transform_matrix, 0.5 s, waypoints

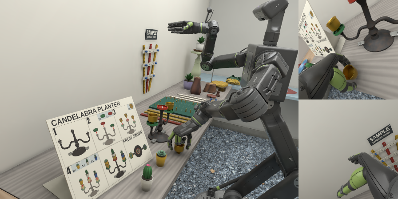R 505 -121 570, 62 75 -23, 78 -61 13, 96, tips 15 -12 123, 21 106 124, 4 106 125, -13 107 122, -28 104 102. L 362 283 35, -1 2 -100, -93 -37 0, 61, tips 15 -9 125, 24 -85 126, 6 -85 125, -10 -40 66, -21 -39 59. Base. Camera 296 1258 545, 22 -93 -29, -96 -26 9
right matrix: 0.046 0.782 0.622 0.505 0.265 -0.610 0.747 -0.121 0.963 0.131 -0.235 0.570; gripper: 0.096; thumb: 0.015 -0.012 0.123; index: 0.021 0.106 0.124; middle: 0.004 0.106 0.125; ring: -0.013 0.107 0.122; little: -0.028 0.104 0.102
left matrix: 0.370 -0.929 -0.007 0.362 -0.929 -0.370 0.024 0.283 -0.024 -0.002 -1.000 0.035; gripper: 0.061; thumb: 0.015 -0.009 0.125; index: 0.024 -0.085 0.126; middle: 0.006 -0.085 0.125; ring: -0.010 -0.040 0.066; little: -0.021 -0.039 0.059
base: 0.000 0.000 0.000

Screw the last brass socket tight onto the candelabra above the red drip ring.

right matrix: 0.045 0.782 0.622 0.505 0.265 -0.610 0.747 -0.121 0.963 0.131 -0.235 0.570
left matrix: 0.367 -0.930 -0.007 0.362 -0.930 -0.367 0.024 0.283 -0.025 -0.002 -1.000 0.035; gripper: 0.048; thumb: 0.015 -0.016 0.125; index: 0.024 -0.078 0.126; middle: 0.006 -0.077 0.125; ring: -0.009 -0.039 0.065
